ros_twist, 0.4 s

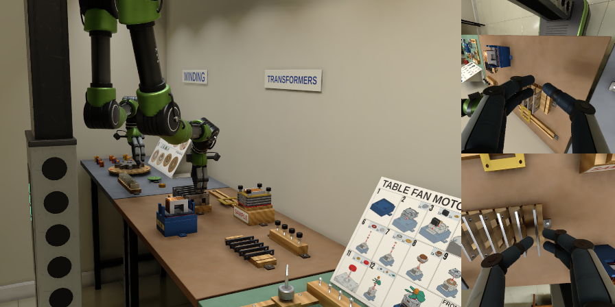R 405 159 918, 0 0 -100, 0 -100 0, 14, tips 0 -16 145, 12 15 147, -12 15 147. L 244 402 992, 0 -64 -77, 0 77 -64, 13, tips 0 16 145, 12 -14 146, -12 -14 146. Base. Camera -216 -1375 1340, 44 88 -17, 90 -44 2

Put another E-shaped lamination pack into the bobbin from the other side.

right_twist: {linear: {x: 0.000, y: 0.001, z: -0.010}, angular: {x: 0.00, y: 0.00, z: 0.00}}
right_gripper: {position: 0.014}
right_thumb: {thumb_x: 0.000, thumb_y: 0.000, thumb_z: 0.000}
right_index: {index_x: 0.000, index_y: 0.000, index_z: 0.000}
right_middle: {middle_x: 0.000, middle_y: 0.000, middle_z: 0.000}
left_twist: {linear: {x: 0.000, y: 0.000, z: 0.000}, angular: {x: 0.00, y: 0.00, z: 0.00}}
left_gripper: {position: 0.013}
left_thumb: {thumb_x: 0.000, thumb_y: 0.000, thumb_z: 0.000}
left_index: {index_x: 0.000, index_y: 0.000, index_z: 0.000}
left_middle: {middle_x: 0.000, middle_y: 0.000, middle_z: 0.000}
cmd_vel: {linear: {x: 0.000, y: 0.000}, angular: {z: 0.000}}
